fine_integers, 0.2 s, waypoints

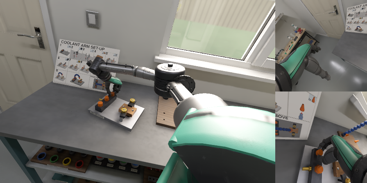R 579 -510 68, 1 0 -100, -11 -99 0, 17, tips 12 29 124, 23 61 125, 6 62 125, -10 41 57, -22 41 51. L 554 -38 489, 0 0 -100, -100 0 0, 96, tips 15 12 123, 21 -106 124, 4 -106 125, -13 -107 122, -28 -104 102. Base. Head -53 26. Camera 134 -73 488, 45 -72 -53, -79 -60 14
57934,-51029,6812,-31370,1684,-103,1743,1198,2880,12424,2348,6093,12458,566,6151,12511,-950,4124,5693,-2170,4126,5131,55426,-3787,48932,22216,-22209,27,9600,1509,1199,12309,2107,-10568,12423,399,-10622,12529,-1253,-10688,12155,-2813,-10439,10221,0,0,0,-9318,4597

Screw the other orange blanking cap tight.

58023,-50996,6832,-30305,8257,92,301,1842,4378,12025,2283,5682,12327,635,5658,12249,-1004,4174,5645,-2165,4209,5045,55541,-3832,48844,22210,-22199,8,9600,1509,1200,12309,2107,-10568,12423,399,-10622,12529,-1253,-10688,12155,-2813,-10439,10221,-3,-4,-3,-9311,4593
